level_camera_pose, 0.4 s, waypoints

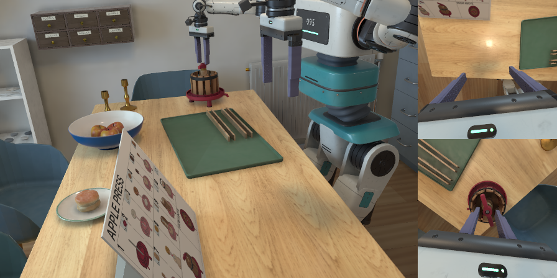R -55 429 1952, -1 100 0, -68 0 73, 46. L 158 284 971, 0 100 0, -30 0 95, 128. Base. Camera 640, -3 40 92, 100 6 0
R486607738499600500432500573046 L539571493500600500470500595128 B500500500

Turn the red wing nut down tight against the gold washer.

R495591731499600500432500574070 L540571493
